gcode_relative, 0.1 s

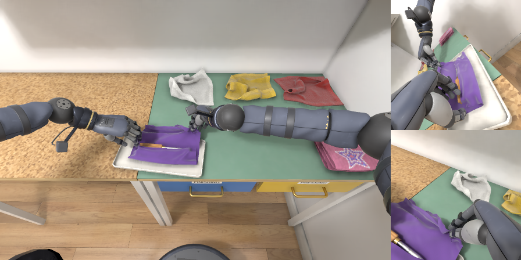R 555 53 864, -4 41 -91, 99 16 3, 0, tips 14 44 125, 22 54 127, 4 53 127, -13 47 122, -27 49 109. L 474 265 855, 13 -20 -97, -8 97 -21, 28, tips 15 -25 124, 21 -68 126, 4 -69 125, -12 -69 122, -28 -71 109. Base. Head 5 52. Camera 125 7 1401, 61 5 -79, 9 -100 0

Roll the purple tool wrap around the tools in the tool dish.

T2 G91 G1 X0.5 Y-1.8 Z0.7 A1.2 B0.6 C3.8 S28.4
